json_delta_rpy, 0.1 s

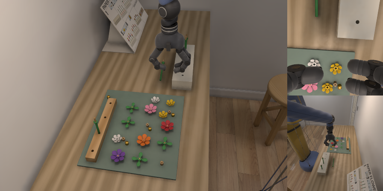R 672 -194 152, -4 2 -100, -98 -22 3, 32, tips 0 -28 159, 15 27 160, -15 26 160. Base. Camera 427 575 817, 31 -63 -71, -92 -39 -6

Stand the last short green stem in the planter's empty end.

{"arm": {"position": {"x": 6.8, "y": 23.5, "z": 0.0}, "rotation": {"roll": -0.1, "pitch": -0.3, "yaw": 0.0}}}
